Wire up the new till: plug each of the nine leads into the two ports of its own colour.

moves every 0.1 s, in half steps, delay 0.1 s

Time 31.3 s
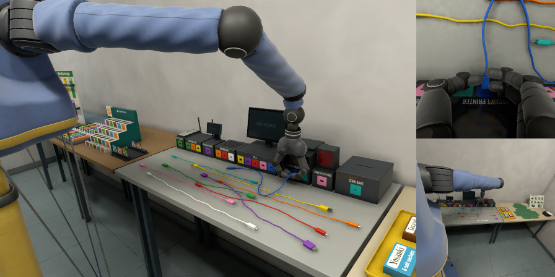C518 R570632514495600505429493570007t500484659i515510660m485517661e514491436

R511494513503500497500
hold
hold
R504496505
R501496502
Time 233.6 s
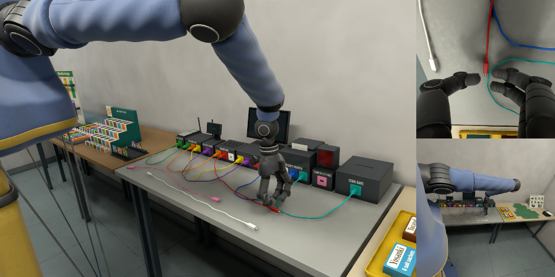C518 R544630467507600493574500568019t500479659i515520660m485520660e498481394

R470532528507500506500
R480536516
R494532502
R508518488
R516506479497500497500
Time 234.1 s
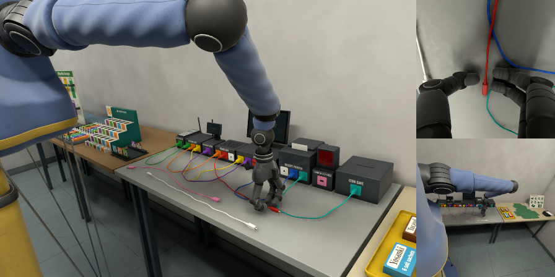C518 R538639473503600497573500568021t500478659i515521660m485521660e500485398

R515500477493500492500t500499500
R508500486490500491500
R502500493491500493500i500501502
hold
Ri500502503
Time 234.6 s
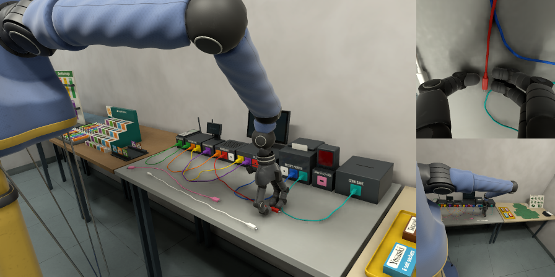C518 R542640469507599492573500568020t500478658i515520658m485521660e500486398

hold
Rt500504501i500499503m500496500
Rt500505500i500497502m500495500
Rt500505500m500495500
R497502497t500504500i500496501m500495500
Rt500503500m500495500
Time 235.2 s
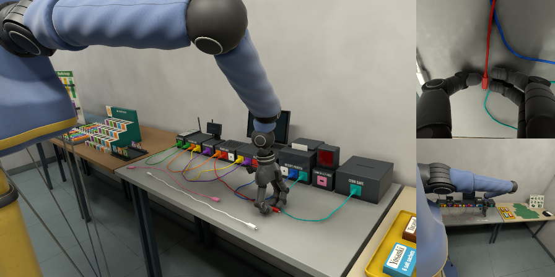C518 R542639469508599491573500568012t500482659i515517659m485517660e500486399

Rt500499500i500497502m500498500
Rt500498500i500497502m500501500
Ri500497501
Ri500496501
hold
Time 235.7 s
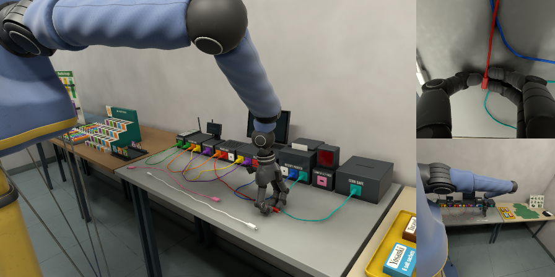C518 R542639469508599491573500568009t500482658i515512659m485515661e500486398

Rt500504498i500499500m500497498
Rt500512494i500494497m500490495
Rt500518490i500489494m500485492
Rt500519489i500486493m500483491
hold
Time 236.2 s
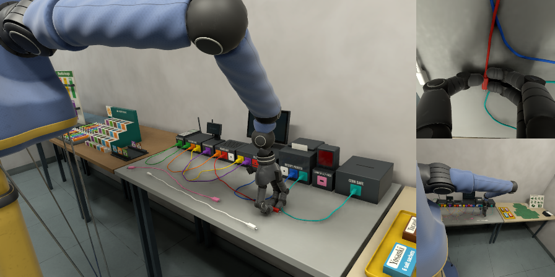C518 R542640469508599491573500568005t500485657i515511658m485514659e500486399

R496494500t500518488i500486493
R496484500m500483491
R496470506500498500500t500517489m500484492
R492456514500496500500t500514491i500489495m500486493
R487446528500488500500t500513492i500490496m500487494
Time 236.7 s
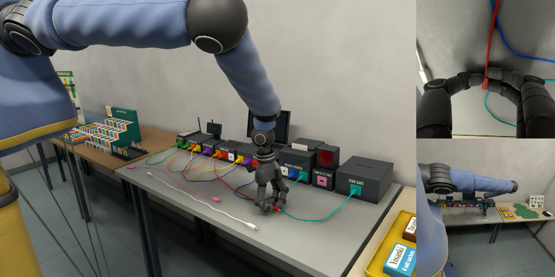C518 R542637469508599491573500568004t500485658i515510658m485513660e500485398

R480442544500478500500t500514492i500490495
R471450560500464500500t500515491i500489494m500486493
R464460571500452500500
R461472578498442501500t500517489i500487493m500484491e516512526
R458482582498438501500t500519488i500486492m500483491e516520532
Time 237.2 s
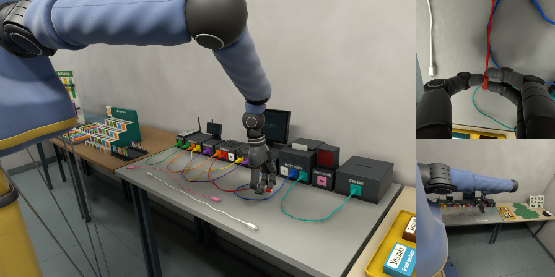C518 R536625482510599494554500584004t500485658i515510659m485513660e500484398

R456488593500430500500t500520487i500485492m500482490e519524540
R456492593500432500500
R465496585500438500500
R471498588501438502500
R478500591501436502500
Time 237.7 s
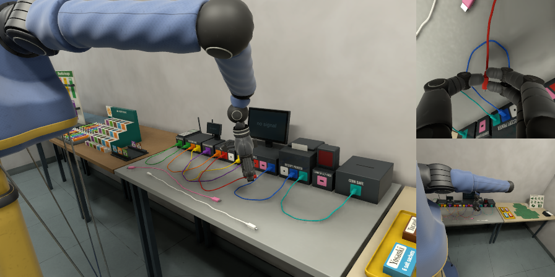C518 R527623503512599499500501600004t500486658i515510659m485513660e504490408

R487502590500436500500
R495506589500438500500
R502510587500440500500
R509516582502448499500
R514520574502460499500
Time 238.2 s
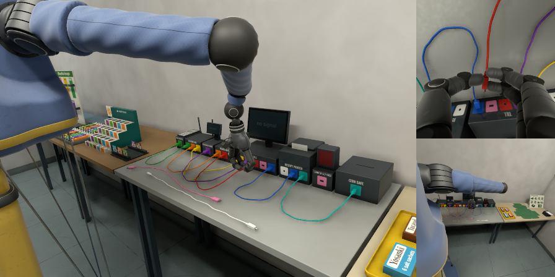C518 R525625527510599505446501584004t500486658i515510659m485513660e509499423

R516522560500474500500e511526558
R514520548499486498500e509518548
R510516533t500519488i500486492m500483491
R505508519t500517489i500487493m500484492
R501502508t500514491i500489494m500486493
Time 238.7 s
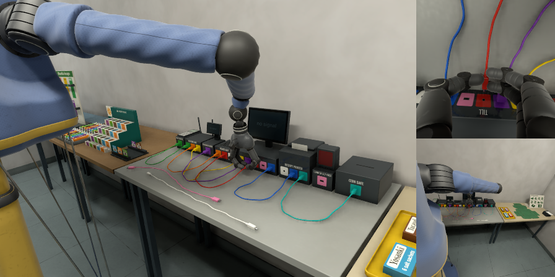C518 R529631542508599507429501571004t500486658i515510659m485513660e512505436

hold
hold
hold
R509496507502500510500
R520494514502498518500
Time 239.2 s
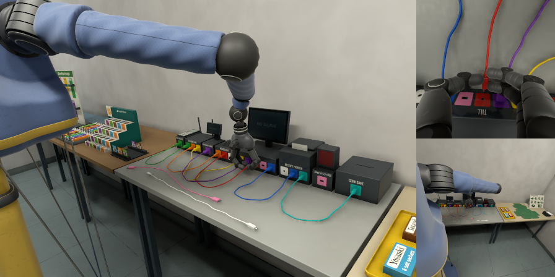C518 R529632543509599507429501571004t500485658i515510659m485513660e512505437

R523492517502498518500t500516491
R519492516502498512500t500515491
R514494514
R509496512
R507498508
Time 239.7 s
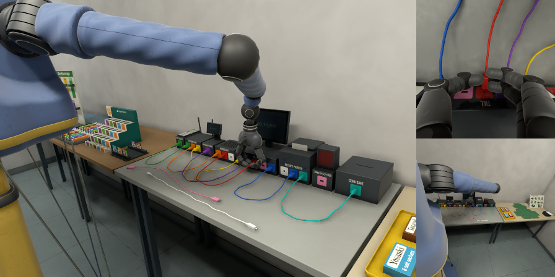C518 R534631547497599509429491570004t500485659i515510659m485513660e512506441

R508496510
R509496512501502497500t500517489i500488493m500484491
R511496513t500518488i500486492m500483490
R510496511t500520486i500485491m500481489
R511496513502500499500
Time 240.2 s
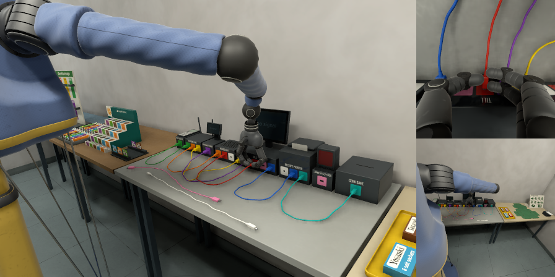C518 R536631549497599510429491570004t500485659i515510659m485514661e512507443

R508496510i500485492
R504496505
R500496500
R497496497
R495496498
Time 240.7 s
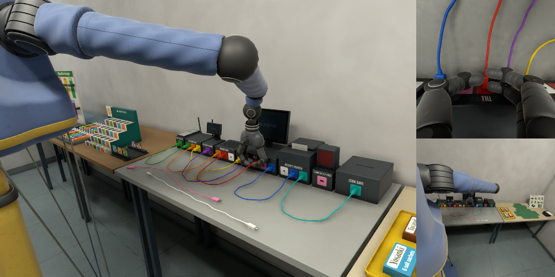C518 R536631549497599511429490570003t500485659i515510659m485513661e512507443

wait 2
Rt500518488i500487493m500484491
R497494499t500509494i500496497m500492495
Rt500498499i500506500m500503498
Rt500494500i500510501m500506499
Rt500493500i500510501m500506499
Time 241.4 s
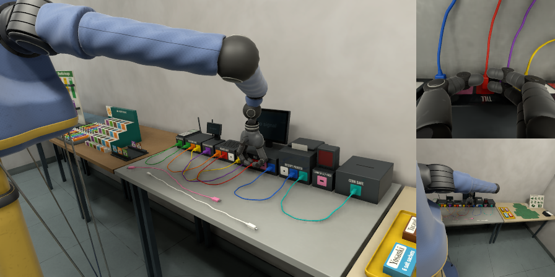C518 R536631549497599510429490570008t500484659i515512659m485515660e512507442

Ri500506501
Rt500498500i500502500m500501500
Rt500501500
R496492500t500501500
R492482496
R484470487499508498500
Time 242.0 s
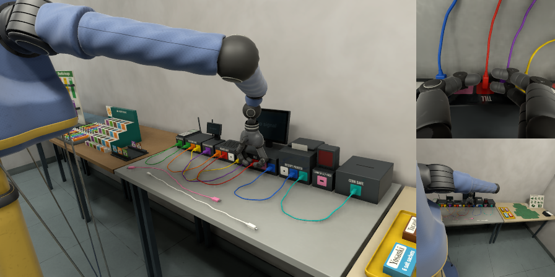C518 R536631549497599510429491570018t500479659i515520660m485520660e512507442

R472464470499518498500
R457466454499532498500
R445474439499546498500
R439484433497558499500
R441488432497564499500
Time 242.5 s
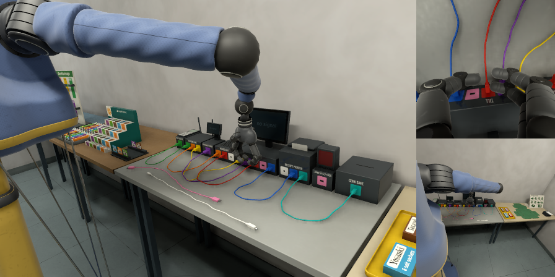C518 R528624540501599510446492584018t500479658i515520660m485519660e511502431

R442492434497564499500
R443494432497564499500e488478457
R443496432496566500500
R445496431496566500500
R446500428496566501500
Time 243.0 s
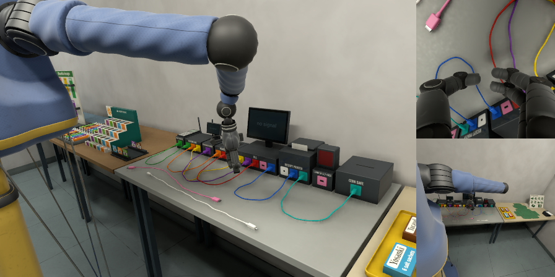C518 R514622522508600505501495600018t500479658i515520660m485519660e508497418

R446502428496566501500
R446506430494564502500
R447514432494560502500
R452520434496550501500
R454526440498536501500
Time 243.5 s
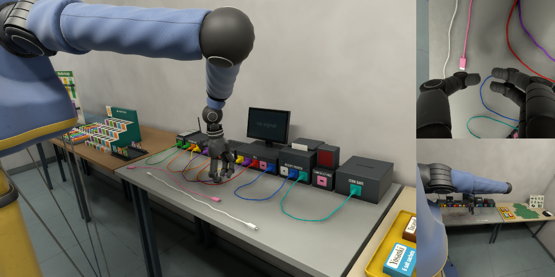C518 R501624504508600497555498583018t500479658i515520660m485519660e505494409

R464524454498520501500
R474518469
R486508484
hold
hold
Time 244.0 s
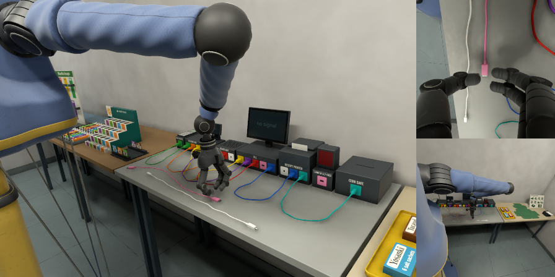C518 R493630493507600494569500573018t500479659i515520660m485519660e503492405

hold
hold
R494504502t500496500i500504500m500504500
R491512503500498500500
R489524506500496500500
R488530509500494500500
